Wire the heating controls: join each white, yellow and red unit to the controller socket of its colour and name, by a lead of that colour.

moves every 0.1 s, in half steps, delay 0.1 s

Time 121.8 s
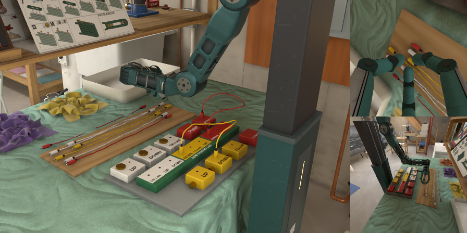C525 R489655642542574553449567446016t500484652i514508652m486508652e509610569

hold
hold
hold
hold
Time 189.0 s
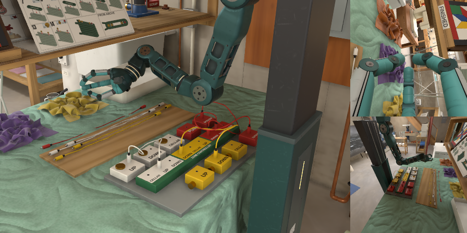C525 R423624577403523490479446582016t500484653i514508652m486508652e527618560

R482506496451522477500
R482506496450520476500
R482506496450518476500
R482506496452516474500
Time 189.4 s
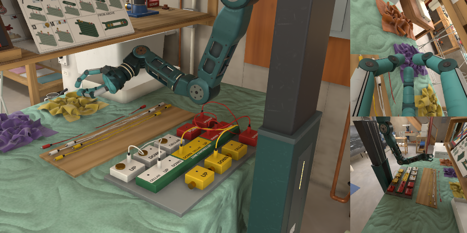C525 R419625576407535493484478596016t500484653i514508652m486508652e524616562

R482508496452516472500
R482506496451516470500
R483508498452514469500
R483508498452512469500
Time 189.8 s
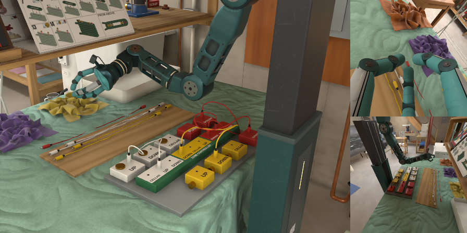C525 R416627575415551488495515599016t500484653i514508652m486508652e518614565

R483508498454512468500
R484508500454512465500
R484508500454510465500
R484508500454510465500
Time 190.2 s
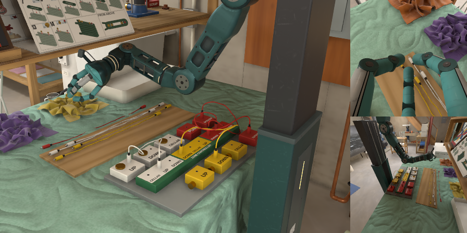C525 R413629575428564475510546588016t500484653i514508652m486508652e511610569

R486508501456510464500
R486508501457510462500
R486508501457510462500
R487508500457510462500
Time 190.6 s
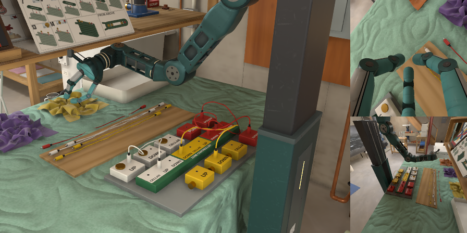C525 R410631574444571457531566568016t500484653i514508652m486508652e503603575

R489506499461510464500
R493504501476506476500
hold
hold
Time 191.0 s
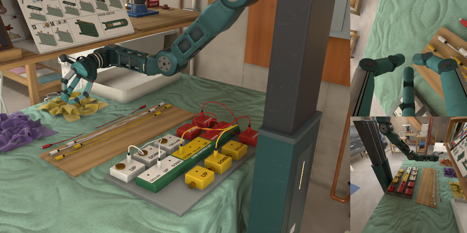C525 R409632574454571446546571554016t500484653i514508652m486508652e498598578

hold
R500502500
R500512500e502512499
R500524500e500526500
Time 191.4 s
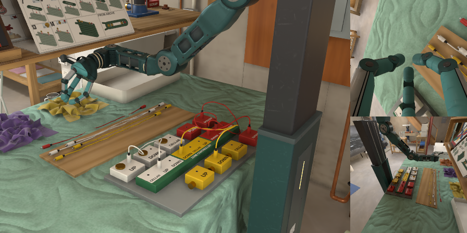C525 R409633574454571446546571554016t500484653i514508652m486508652e499599578

R500538500e500540500
R500548500e500544500
R500556500e498544501
R500552500e498542501
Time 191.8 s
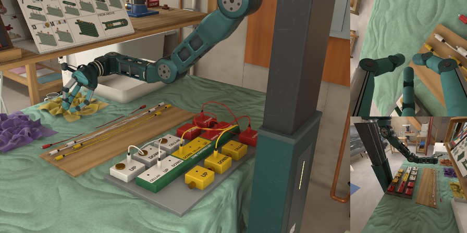C525 R409645574454571446546571554016t500484653i514508652m486508652e499608578

R500546500e500542500
R500538500e500542500
R500540500e500542500
R500542500e500542500
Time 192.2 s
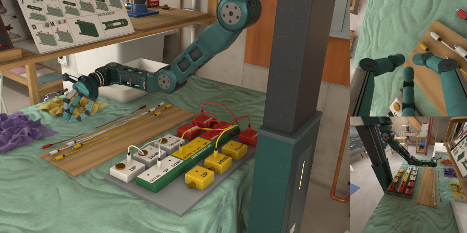C525 R409652574454571446546571554016t500484653i514508652m486508652e499616578

R500542500e500542500
R500542500e500542500
R500540500e500542500
R500540500e500542500
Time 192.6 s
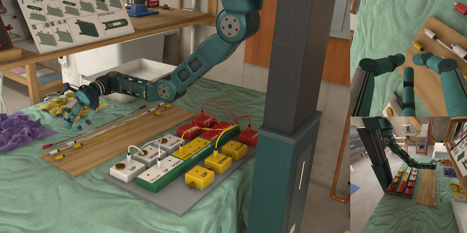C525 R409661574454571446546571554016t500484653i514508652m486508652e499625578

R500540500e500542500
R500542500e500542500
R500540500e500542500
R500532500e500542500
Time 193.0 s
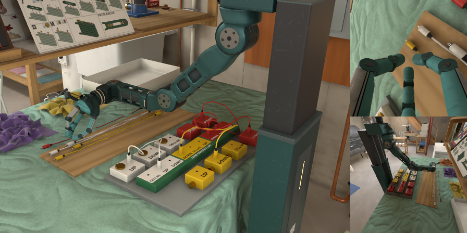C525 R409670574454571446546571554016t500484653i514508652m486508652e499634578

R500518500e502534499
hold
hold
hold
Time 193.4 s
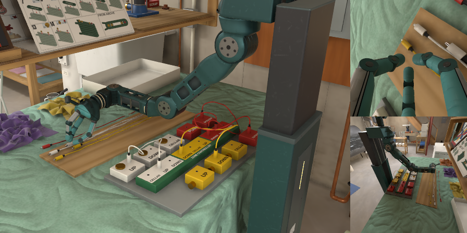C525 R409672574454571446546571554016t500484653i514508652m486508652e499638578

hold
R486522486
R473540473500502500500
R470544465
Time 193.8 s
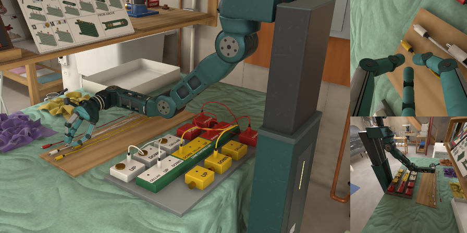C525 R406676571454571446546571554016t500484653i514508652m486508652e497637577

R475538471
R481532479500502500500
R487524487
R494514492
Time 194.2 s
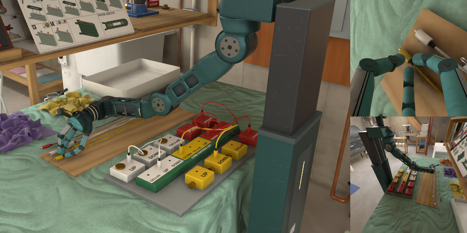C525 R402682566453570447546571553015t500484653i514508652m486508652e492634576

R498506497
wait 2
Ri501500501m499501501
hold
R502508499
Rm498501502
Ri502501502
hold
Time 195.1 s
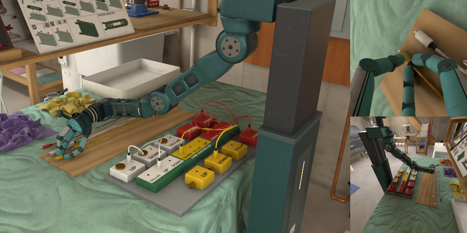C525 R402683566453570447546571553015t500484653i513508652m487508652e492633576

R499508498t500492500i491495498m509495498
Ri481489488m519489488
Ri483490488m517490488
Rt500498500i487493491m513493491
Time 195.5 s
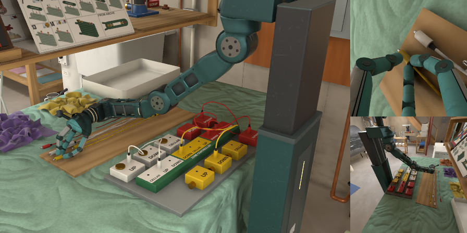C525 R402683566453570447546571553012t500477653i509505651m491505651e492633576

R502502499i488494492m512494492
Ri488494493m512494493
Ri488494493m512494493
hold
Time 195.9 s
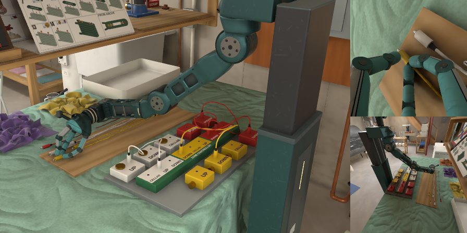C525 R402683566453571447546571553013t500476653i509505650m491505650e492633576

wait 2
R518478496499488498500
R538456493499474498500
R564444490500462500500
R587450485500456500500
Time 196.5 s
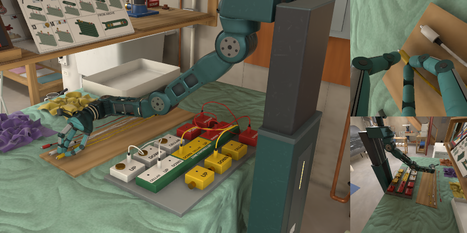C525 R407678565460571442540571558013t500476653i509505650m491505650e494635577

R599464480500456500500
R594478480500462500500
R560490486500476500500
hold
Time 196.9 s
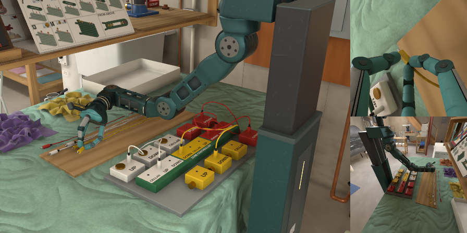C525 R426671561477571433522570567013t500476653i509505650m491505650e500640576

R503500500
R498500501499498498500
hold
hold
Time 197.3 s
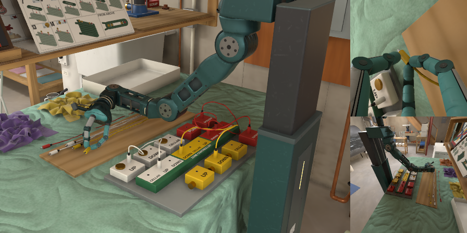C525 R428671561479571433521570568013t500476653i509505650m491505650e499639576

hold
R500494500
R500484500e502486499
R500472500e502472499
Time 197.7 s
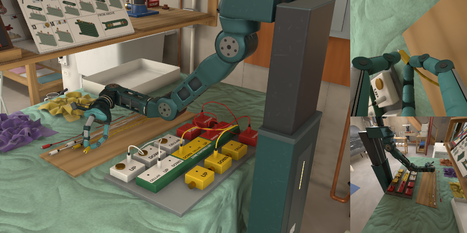C525 R428670561480571433521570568013t500476653i509505650m491505650e499638576

R500460500e502462499
R502452499e502462499
R500450500e502460499
R500456500e502460499
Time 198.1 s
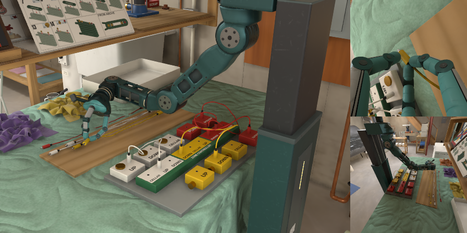C525 R428660560479571433521570568013t500476653i509505650m491505650e499630576

R500462500e500460500
R500460500e502460499
R500462500e502460499
R500460500e502460499
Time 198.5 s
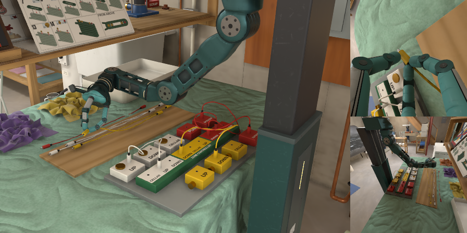C525 R428652560479571433521570568013t500476653i509505650m491505650e499622576

R500460500e502460499
R500460500e502460499
R500460500e502460499
R500462500e502460499
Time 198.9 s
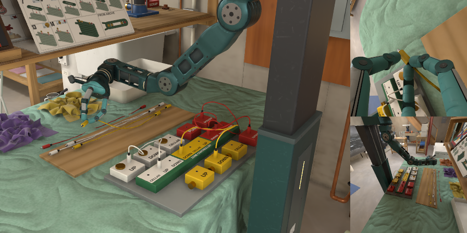C525 R428642560479571433521570568013t500476653i509505650m491505650e499614576

R500460500e502460499
R500462500e500460500
R500460500e502460499
R500460500e502460499
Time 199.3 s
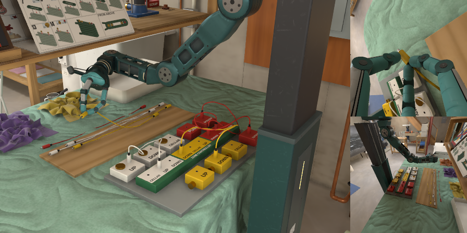C525 R428634560479571433521570568013t500476653i509505650m491505650e499605576

R500460500e502460499
R500462500e502460499
R500468500e500460500
R500478500e500466500
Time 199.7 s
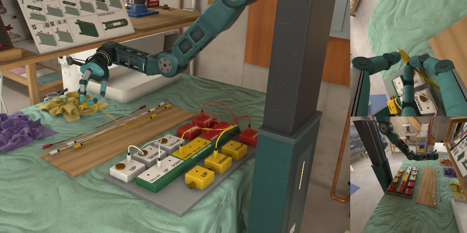C525 R428627560479571433521570568013t500476653i509505650m491505650e499597576

Re500480500
hold
hold
hold
hold
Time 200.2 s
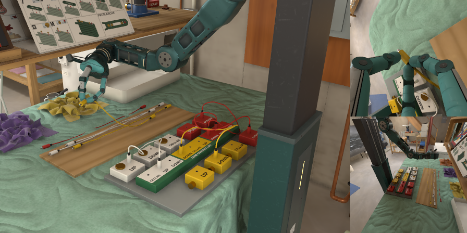C525 R428626560479571433521571568013t500476653i509505650m491505650e499595576

R511498494521502507500
R524498489541506511500
R545502477549508507500
R565506469547510501500
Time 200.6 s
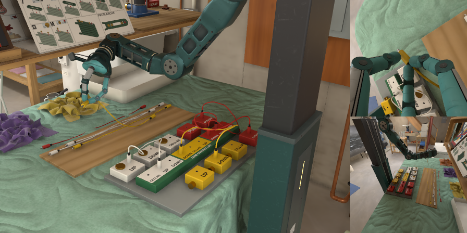C525 R432627559474583451521554581013t500476653i509505650m491505650e507602569

R587514462545514492500
R603522456542518485500
R612526452535520480500
R614530451530520476500
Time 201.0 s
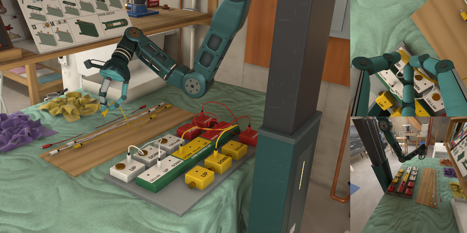C525 R455633550480597484537522590013t500476653i509505650m491505650e525612555

R612532452527518473500
R612532452523516471500
R610532452522514470500
R611536453522512470500
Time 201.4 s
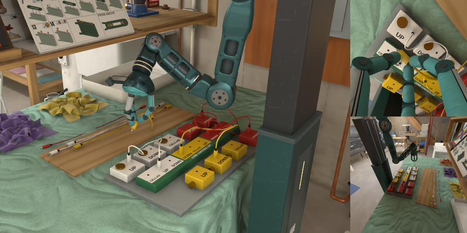C525 R477639541497600501549501587013t500476653i509505650m491505650e542616547

R612538455526506469500
R612538455528500468500
R610540456532492467500
R607546458536486469500
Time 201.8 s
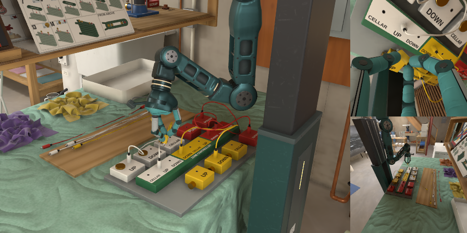C525 R501647532519596521546472584013t500476653i509505650m491505650e555615548

R594550461540480473500
R576552468545476480500
R553556476545474490500
R533556484544474498500
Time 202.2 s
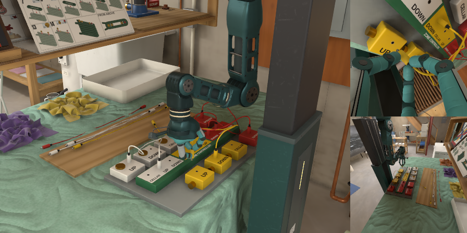C525 R517657527526580554527440575013t500476653i509505650m491505650e554615553

R517538489530482502500
R505516493
hold
hold
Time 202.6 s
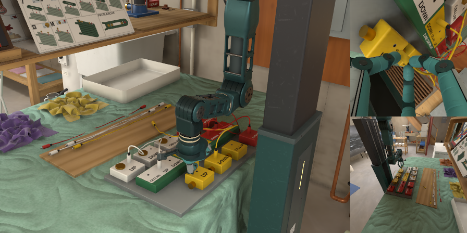C525 R519662526521572567522430568013t500476653i509505650m491505650e551616551

R497508500504502499500
R496518498512500498500
R500518500512500498500
R507514505
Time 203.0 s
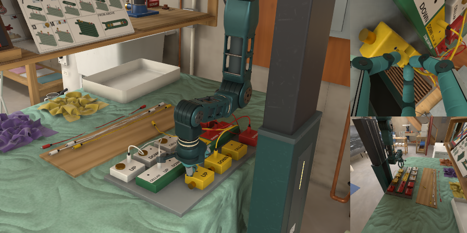C525 R519665526522568570522426564013t500476653i509505650m491505650e549616549

R507512505
R502512503
R501514502
R500518503
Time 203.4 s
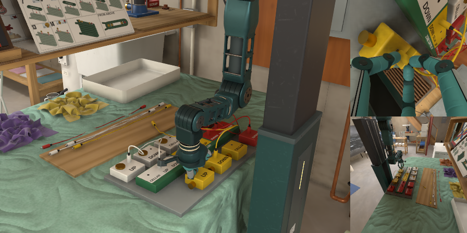C525 R519667526522567571522426564013t500476653i509505650m491505650e550616550

R500520503
R500522503
hold
hold
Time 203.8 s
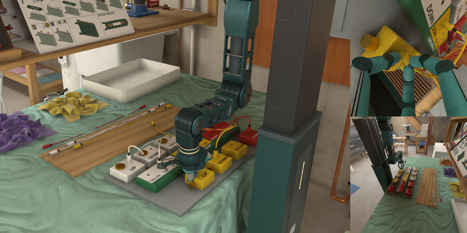C525 R519669526522567571522426563013t500476653i509505650m491505650e550616550

hold
R501504502
R500496500
R501494502
R501496502
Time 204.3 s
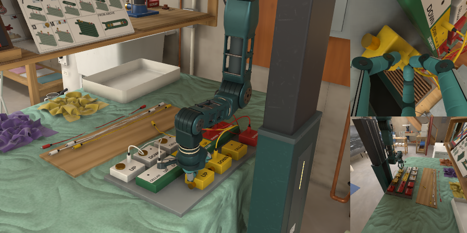C525 R519668526522567571522426564013t500476653i509505650m491505650e550616550

hold
hold
R500500500t500505500i509505503m491505503
R500504500i510506503m490506503
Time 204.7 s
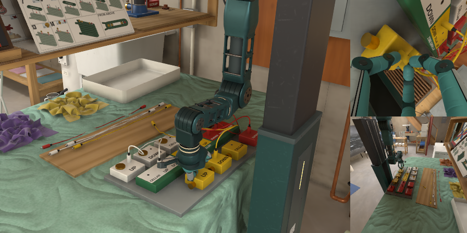C525 R519668526522568571522426564014t500479653i511506651m489506651e550616550

Ri511506503m489506503
R499498498i505503502m495503502
R492478481497500502500i499500500m500500501
R486458460494498505500m502499499
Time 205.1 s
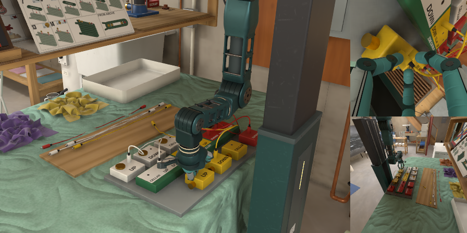C525 R519667525521568570522427564024t500481653i518511653m482511654e549616549

R480438439487496513500
R475426430481496518500
R477420429471496525500
R480422436467494529500
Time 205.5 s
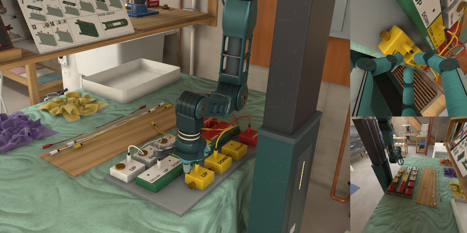C525 R514653511510579560529440574021t500481653i516509653m484509652e545616544

R487424444462494530500
R488426453460494529500
R492426461460494529500
R494430469463496527500
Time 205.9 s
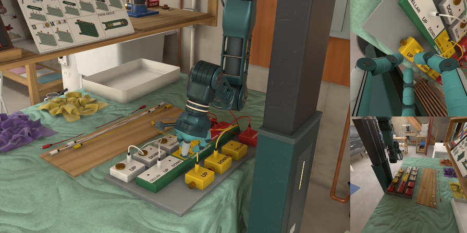C525 R511637500489593536535470589021t500481653i516509653m484509652e546616544

R498454481475498517500
hold
hold
hold
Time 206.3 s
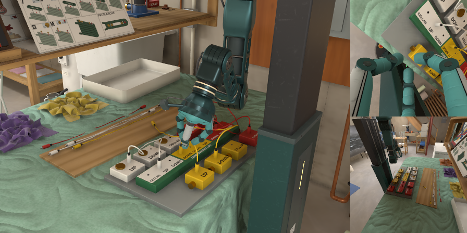C525 R510632497481595525536483592021t500481653i516509653m484509652e547616546

hold
R483492526516484508500t500502500i498499500m502499501
R465486556532470518500t500503499i495497498m503498499
R445492579541466526500t500509496i489494494m510494495
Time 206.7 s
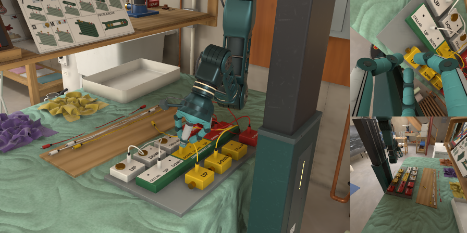C525 R506630503473590533528474593018t500483653i515509653m485509653e547616546

R436502589541468529500t500501500i499500500m501499500
R439504587541468529500
R449500581541466529500
R462494568541464526500
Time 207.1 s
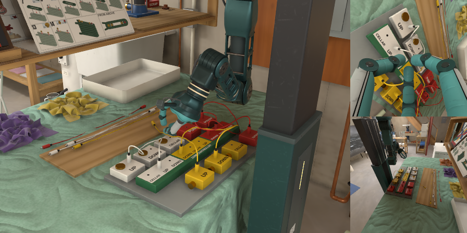C525 R492630523444567548512449585015t500484652i513508652m487508652e554615558

R472492561541462523500
R478490556543462519500
R481488553545464518500
R486486550545466515500
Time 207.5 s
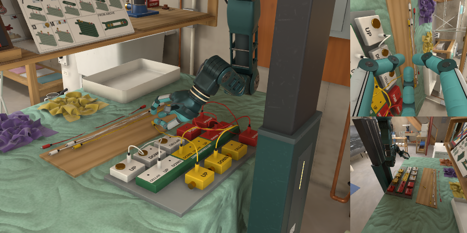C525 R488627533426546548501428570015t500484652i514508652m486508652e561611571

R490484549548466513500
R492484547549468510500
R493484546550470509500
R498486545552472507500
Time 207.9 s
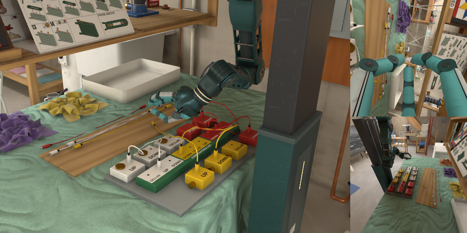C525 R485622544411521540494407536015t500484652i514508652m486508652e568605582

R499486544554476503500
R499486544555480502500
R499486544557482501500
R502488544557486498500
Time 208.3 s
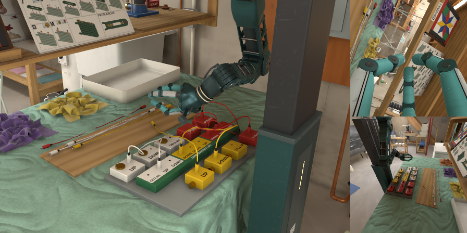C525 R485619552406507533492400501015t500484652i514508652m486508652e575600588

R502488542557490495500
R502490542558494492500
R502492542558498490500
R504494540557502488500
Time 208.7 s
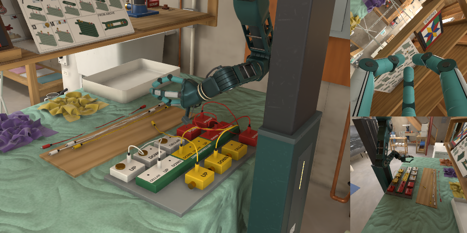C525 R486617561404500529488409459015t500484652i514508652m486508652e582597587

R503494539556506487500
R503496539556512484500
R503498539554516481500
R503500539551518477500
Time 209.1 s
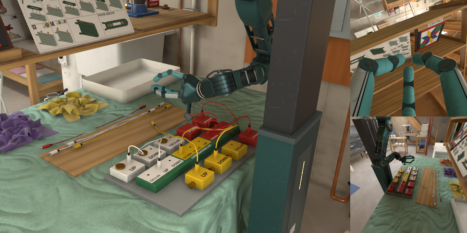C525 R487616569406499535475434429015t500484652i514508652m486508652e585599581

R501502540549522474500
R503506539546526471500
R503510539542528469500
R500514538538530467500
